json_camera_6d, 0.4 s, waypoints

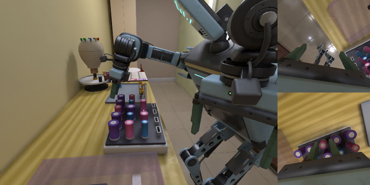R -110 5 627, -27 88 39, 15 -37 92, 35. L 169 95 273, 2 93 38, -69 -26 68, 110. Base. Camera 414, -2 -93 -38
{"right": {"position": [-0.110, 0.005, 0.627], "rotation": [-0.952, -0.304, 0.031, 0.147, -0.367, 0.919], "gripper": 0.035}, "left": {"position": [0.169, 0.095, 0.273], "rotation": [-0.727, 0.269, -0.631, -0.686, -0.262, 0.679], "gripper": 0.110}, "base": [0.000, 0.000, 0.000]}

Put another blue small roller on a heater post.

{"right": {"position": [-0.124, -0.041, 0.772], "rotation": [-0.972, -0.226, 0.071, 0.154, -0.375, 0.914], "gripper": 0.035}, "left": {"position": [0.169, 0.095, 0.273], "rotation": [-0.727, 0.269, -0.632, -0.686, -0.261, 0.679], "gripper": 0.110}, "base": [0.000, 0.000, 0.000]}
